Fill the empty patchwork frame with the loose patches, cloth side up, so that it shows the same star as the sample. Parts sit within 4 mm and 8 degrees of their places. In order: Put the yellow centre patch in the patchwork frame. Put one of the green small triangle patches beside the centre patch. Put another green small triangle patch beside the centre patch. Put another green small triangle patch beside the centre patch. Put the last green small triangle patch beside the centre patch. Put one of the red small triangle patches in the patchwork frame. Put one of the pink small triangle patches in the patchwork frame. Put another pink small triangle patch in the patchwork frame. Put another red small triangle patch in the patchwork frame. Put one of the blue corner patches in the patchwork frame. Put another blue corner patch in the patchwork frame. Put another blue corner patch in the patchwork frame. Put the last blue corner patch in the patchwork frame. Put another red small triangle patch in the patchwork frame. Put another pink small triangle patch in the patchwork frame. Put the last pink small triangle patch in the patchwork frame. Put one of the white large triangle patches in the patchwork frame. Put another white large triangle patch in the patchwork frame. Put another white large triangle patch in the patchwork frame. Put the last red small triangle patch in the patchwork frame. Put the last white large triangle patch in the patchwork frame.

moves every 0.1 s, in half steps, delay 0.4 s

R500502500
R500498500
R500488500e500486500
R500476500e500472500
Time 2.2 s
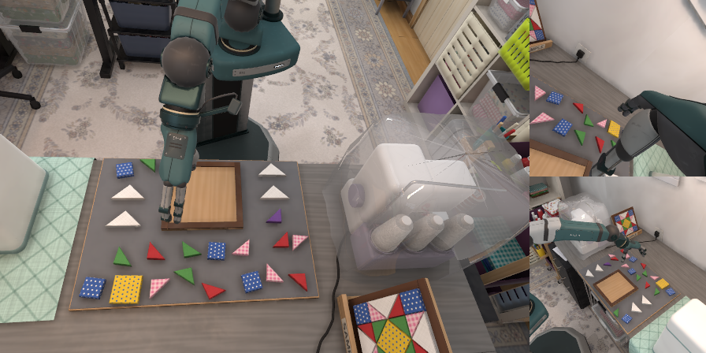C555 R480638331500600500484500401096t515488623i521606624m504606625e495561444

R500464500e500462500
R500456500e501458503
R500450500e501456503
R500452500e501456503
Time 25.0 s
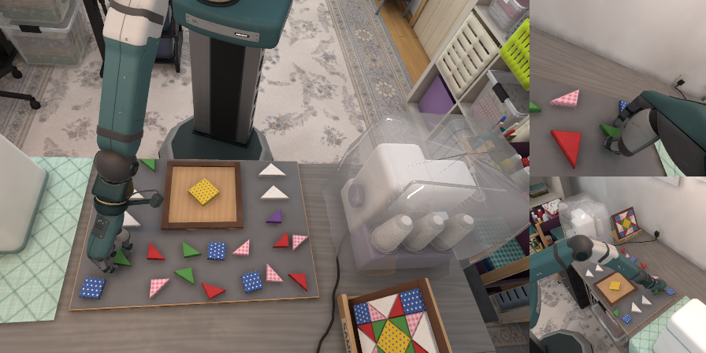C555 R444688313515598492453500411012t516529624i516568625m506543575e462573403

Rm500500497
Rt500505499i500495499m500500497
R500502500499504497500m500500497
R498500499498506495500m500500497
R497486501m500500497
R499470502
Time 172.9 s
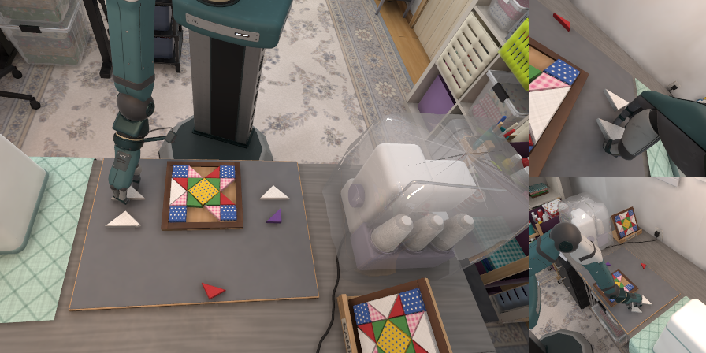C555 R440688356494600501474500403017t515524624i516568625m507544572e458554413

R505506503495460538500
R507506503491462538500
R506506505488466539500
R504506506487470538500
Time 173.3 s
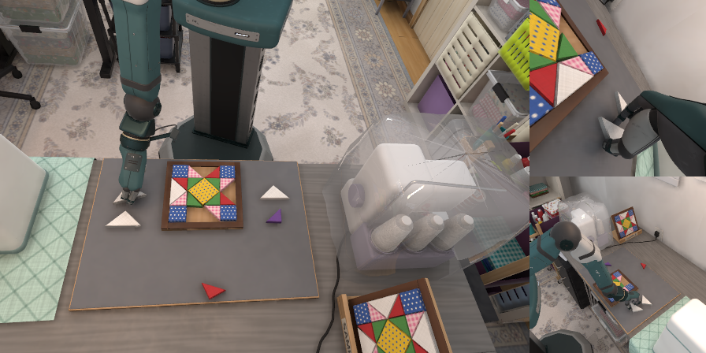C555 R441688356473596499502499400017t515525624i516568625m507544569e460554412

R503504504491482524500
R502502501
R500486500
R500470500500500500500
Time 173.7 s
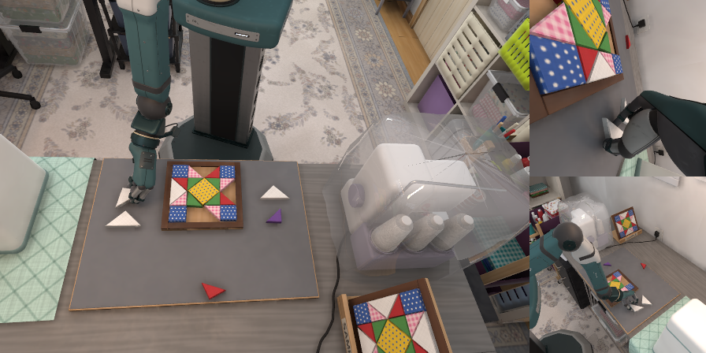C555 R441688356448583481534500406015t515525624i516567625m507544568e461557410

R505462503
R514464502500498500500
R539470505500492500500
R566476509500486500500
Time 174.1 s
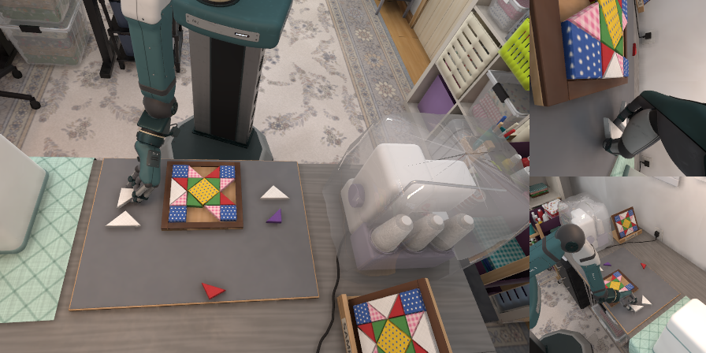C555 R441688356441576473542500409015t515525624i516567625m507544568e461558409

R589486513500482500500
R604496514500478500500
R612502515500476500500
R614504516500474500500
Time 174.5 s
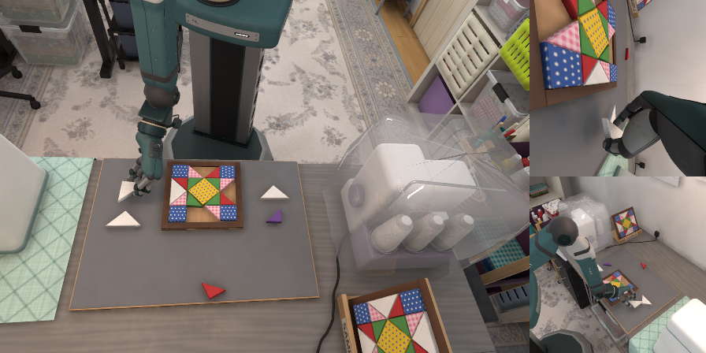C555 R445679357442576471544500410015t515525624i516567625m507544568e465551413

R614502516500474500500
R616502517500472500500
R617502515500472500500
R614504516501474498500
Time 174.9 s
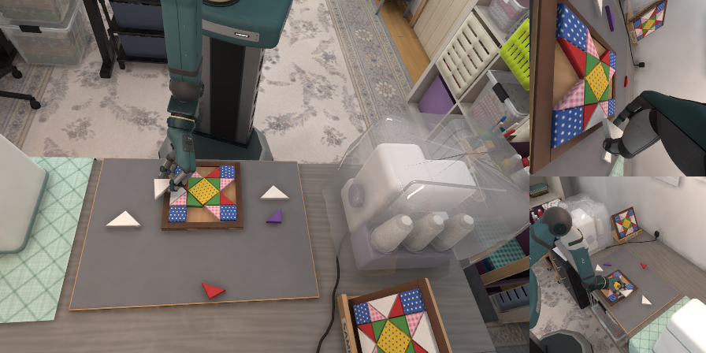C555 R466677359447576462558500418015t515525624i516567625m507544568e476548413

R603508516501476498500
R591514514500478500500
R566522509500484500500
R541524506500490500500
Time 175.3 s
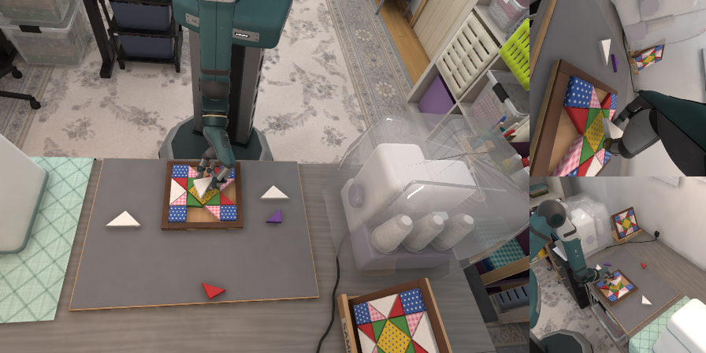C555 R490677362455576452573500432015t515525624i516567625m507544568e490547413

R521518503
hold
hold
hold
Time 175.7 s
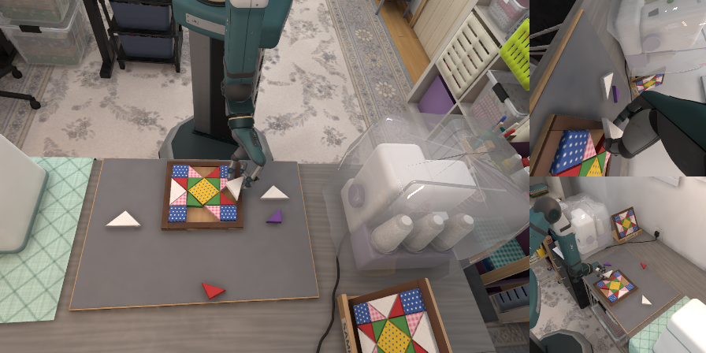C555 R509680365463576446583501444015t515525624i516567625m507544568e501549414

R500508500502502496500
R498512499504504495500
R498514499506506496500t501504499i500498500
R498514499506504496500
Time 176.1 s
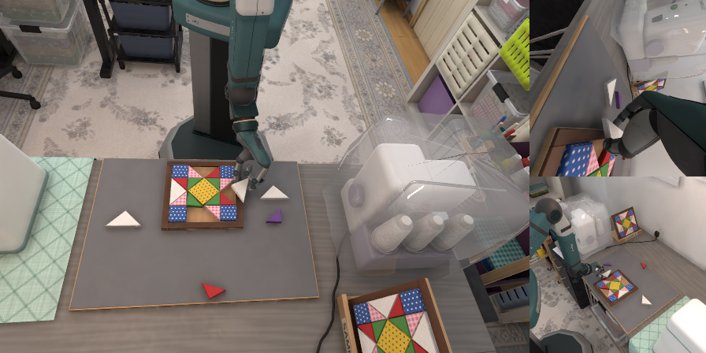C555 R511682365464576446584500446015t515525624i516567625m507544568e503551413

R498510499
Ri500496499
hold
hold
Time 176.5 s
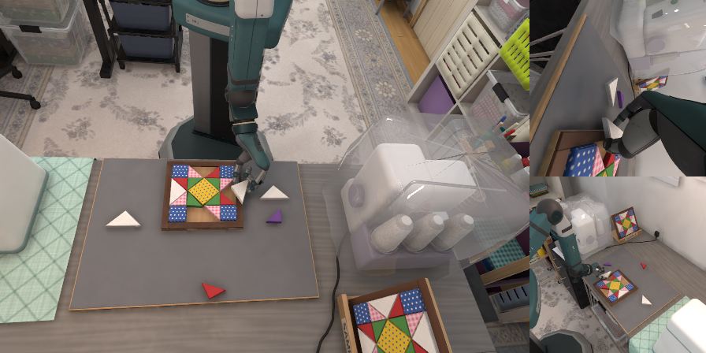C555 R511683365465578449582500443015t515526624i516567625m507544568e503552412

R500502500500500500500t500501500i500498500
Rt500501500i500501500
Rt500498500i500503500
Rt500497500i500504500
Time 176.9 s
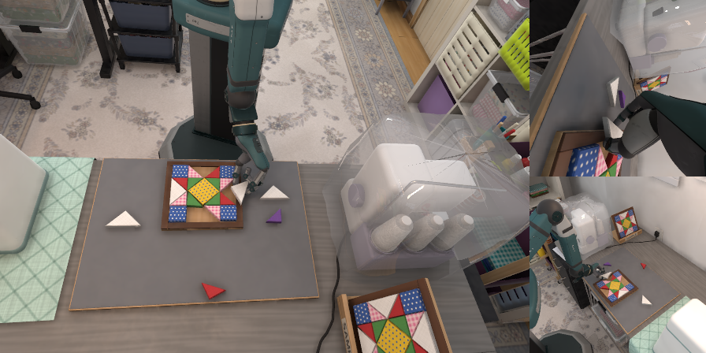C555 R511684365465579450582500442014t516526624i515568625m507544568e502553412

hold
Rt500498500m500500502
Rt500498500m500500504
Rm500500504
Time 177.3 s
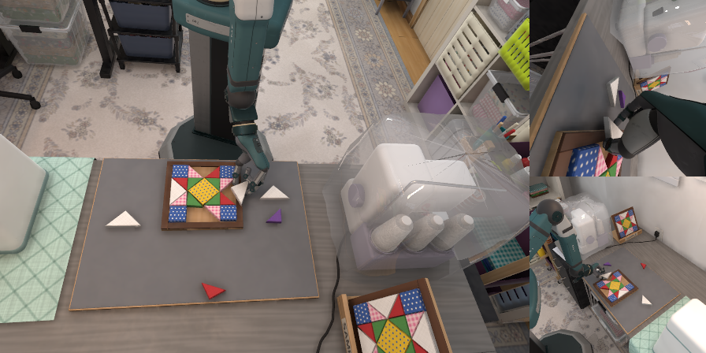C555 R511684365465579450582500442017t516525624i515570625m507544568e502553412

Rm500500503
Rm500500502
hold
R500494500t500497500i500502500
R500478500
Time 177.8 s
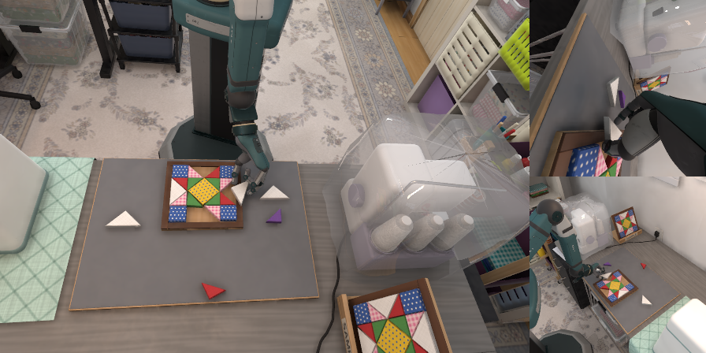C555 R511684365465579450582500442021t515522624i515572625m507543571e502553412

R501474498504504497500
R502486496511510492500
R505496494518518484500
R506498492526528477500
R509496491530538470500
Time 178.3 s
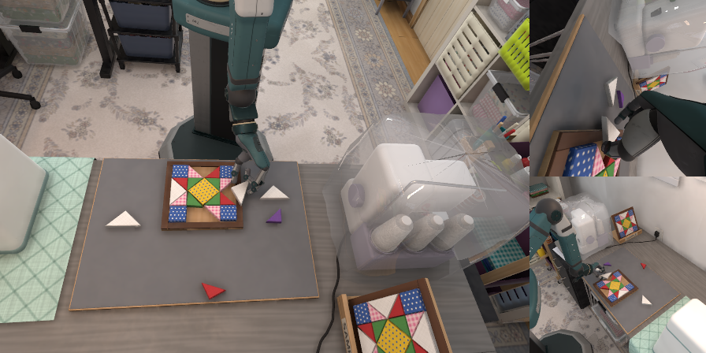C555 R511682365465579450582500442024t515520624i515574625m507543574e502551413

R511498490532548464500
R514498489530554461500
R513500491523558460500
R512500493516556461500
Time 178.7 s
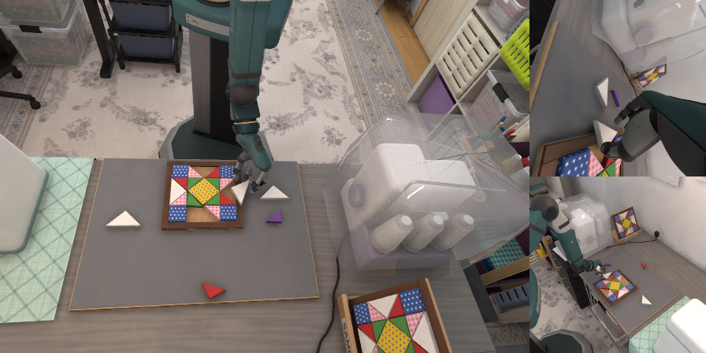C555 R512680364468588465573500432025t515519624i515574625m507543574e501546416

R510502494513550464500
R507502494507542470500
R505502498504530478500
R503510499502518486500
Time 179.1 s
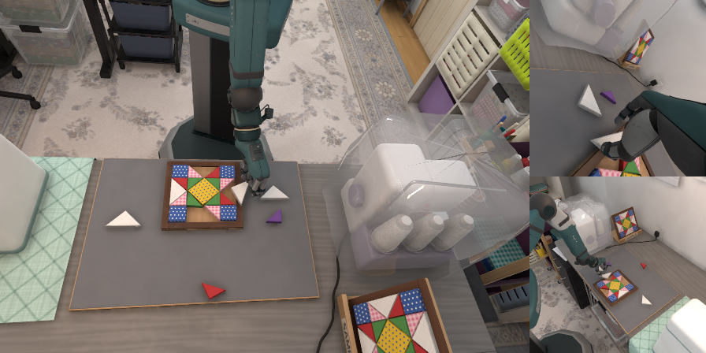C555 R516680363488599494542500409025t515519624i515574625m507543574e500544417

R500526500501508494500
R496528498
R491516500499500502500
R485504499
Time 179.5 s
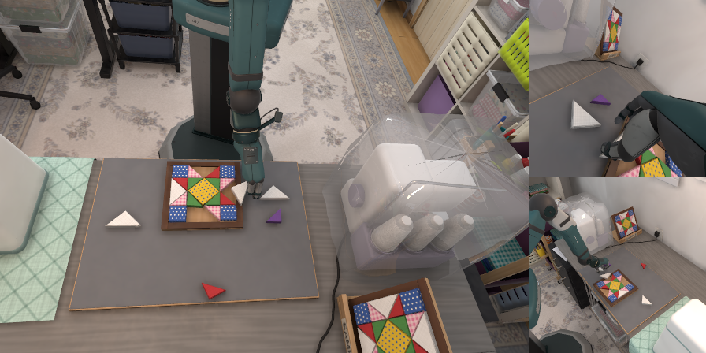C555 R518680363508600501514500401025t515519624i515574625m507543574e499545417

R483502499500500504500
R485502499
R485502499
R485502499499500502500
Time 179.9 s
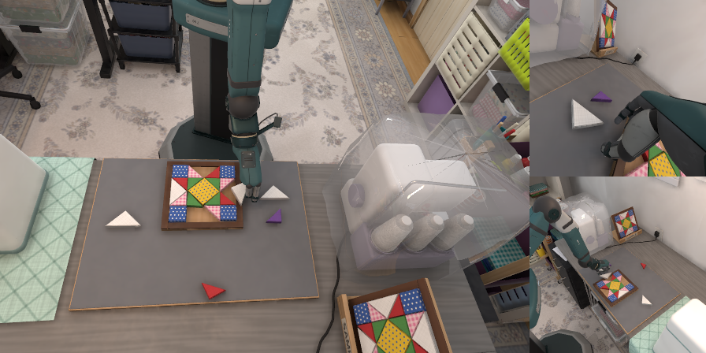C555 R518684362512599501508500400025t515519624i515574625m507543574e499548414

R483502499498500504500
R483502499
R484502497501500503500
R486502498501500503500
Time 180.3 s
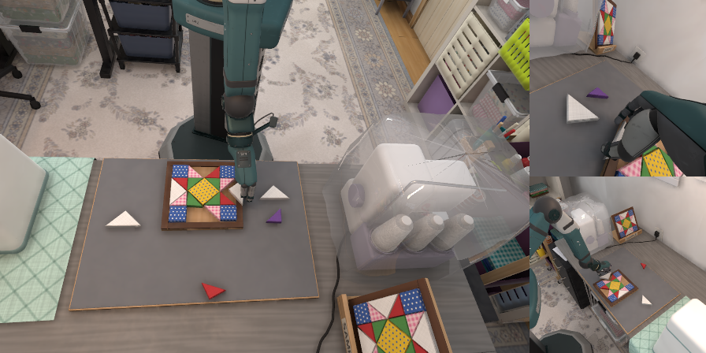C555 R515684362510599501508500400025t515519624i515574625m507543574e498548414

R485502499
R485502499499500502500
R489500499
hold
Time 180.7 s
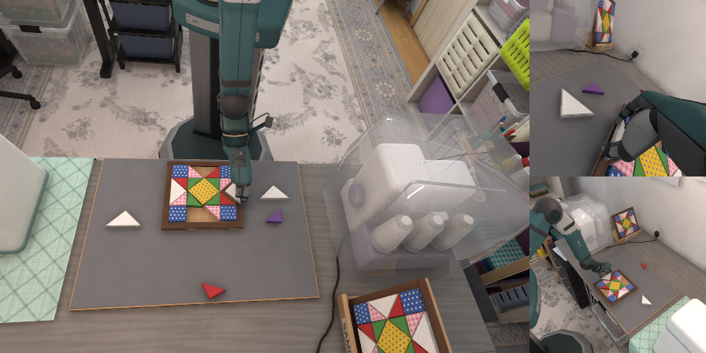C555 R511684362508600501508500400025t515519624i515574625m507543574e496548414

R498502499
R500496500500498500500
R504482500
R506478501500498500500
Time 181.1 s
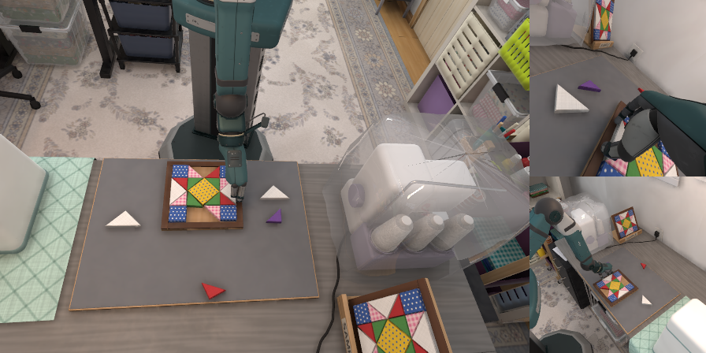C555 R508684362507600501508500400025t515519624i515574625m507543574e494547414

hold
hold
hold
hold
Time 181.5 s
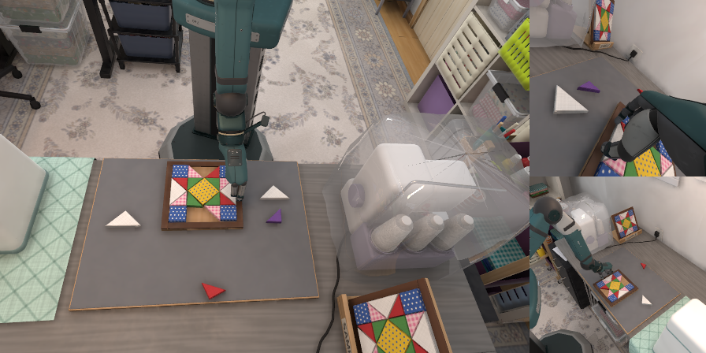C555 R508682362507600500509500400025t515519624i515574625m507543574e494546415

R513492502505494503500t500498500i500502500
R529486500510486507500
R554492499518474513500
R571504500524468516500
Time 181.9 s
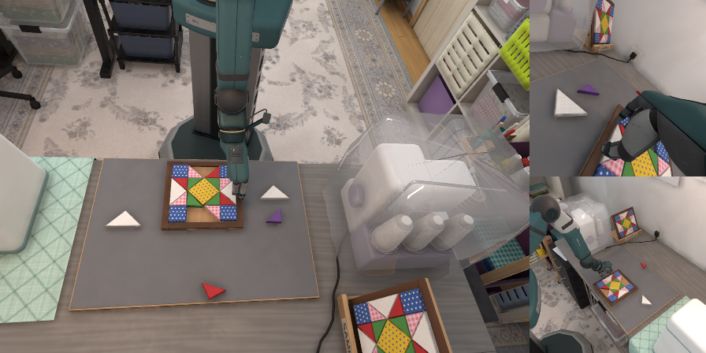C555 R509680362506600501509500400025t515519624i515574625m507543574e494545416

R561518502518474513500
R539524503512484508500
R517518501
R506508501502498501500
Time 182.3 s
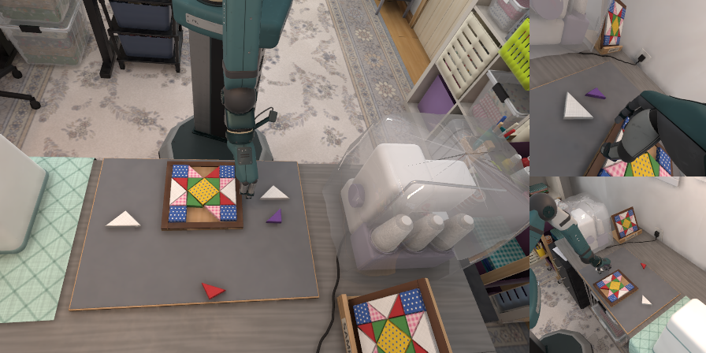C555 R515678362501600508519508402027t515518624i515576625m507543574e498543418

hold
hold
R502510501
R502518501
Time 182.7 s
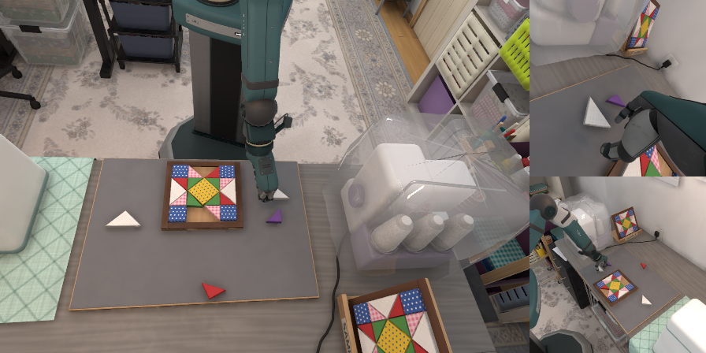C555 R523682363492598518531519407028t515517624i515576625m507543574e503546416

R500522500
R498520504
R494514517
R491506533
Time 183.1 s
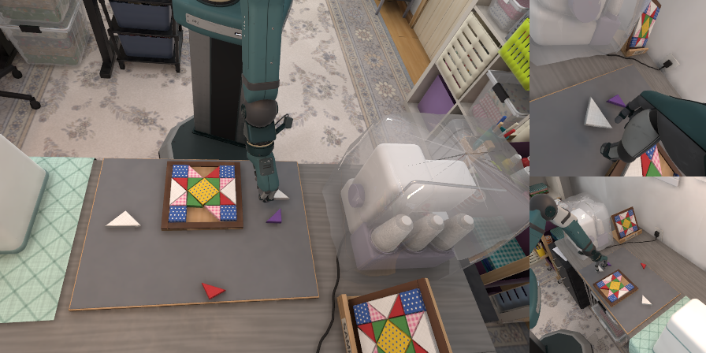C555 R523682363492598518532520407028t515517624i515576625m507543574e503547416

R491502538500498500500
R492502536
R497502534500498500500
R500502533500498500500
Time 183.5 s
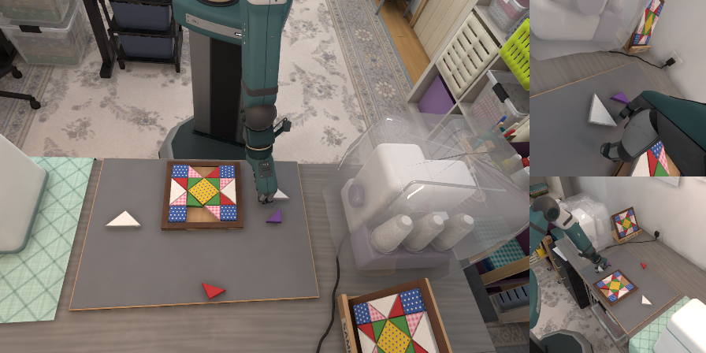C555 R523686364492598518532520407028t515517624i515576625m507543574e504549415

R503502532500496500500
R506502534500496500500
R511502532500494500500
R514502531500494500500
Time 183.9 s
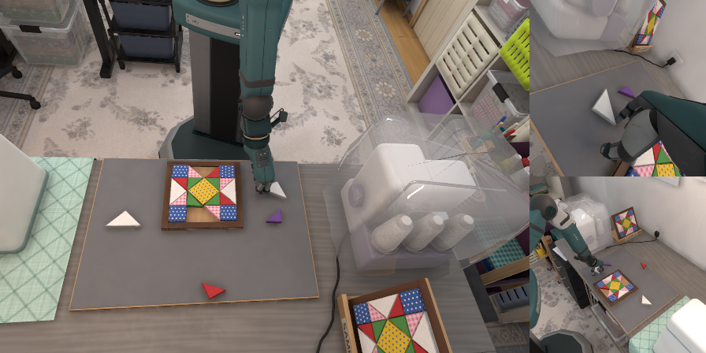C555 R522686372492598518533520408028t515517624i515576625m507543574e504547416

R515502529500494500500
R518502528500494500500
R521502525500492500500
R525502523502492501500
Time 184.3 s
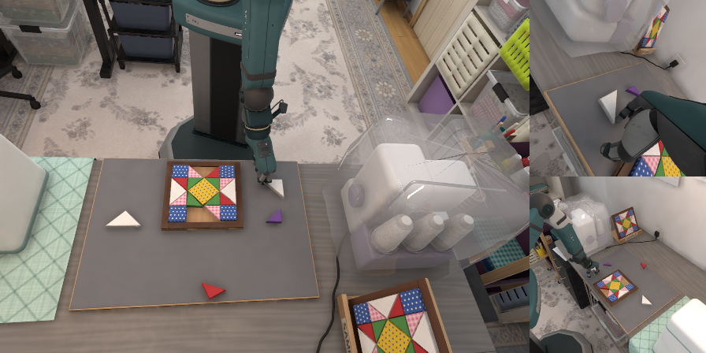C555 R523686379491598517536519409028t515517624i515576625m507543574e505545418

R526502521502492501500
R526502519500492500500
R530502516500492500500
R532502513500492500500
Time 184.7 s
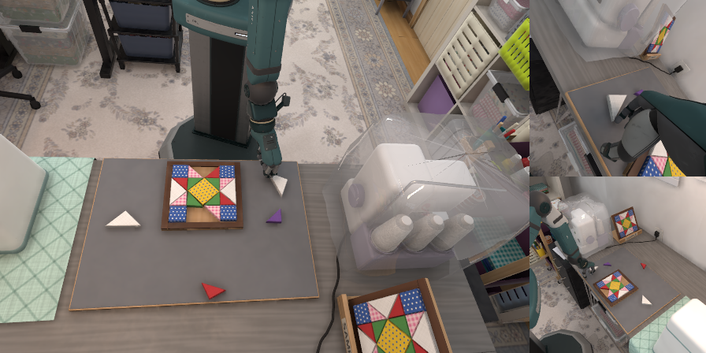C555 R526686384491598517540519410028t515517624i515576625m507543574e508544420

R533502509500492500500
R534502507500492500500
R534502503500492500500
R530500501500494500500
